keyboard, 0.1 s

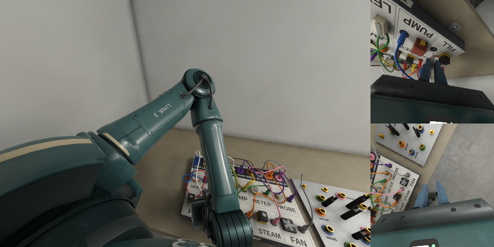R 381 353 9, 23 97 12, 44 1 -90, 22. L 62 453 201, -9 80 59, -99 0 -16, 11. Base. Head 40 34. Camera 540, 0 56 83, 100 0 0

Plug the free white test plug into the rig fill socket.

L> f2 x11
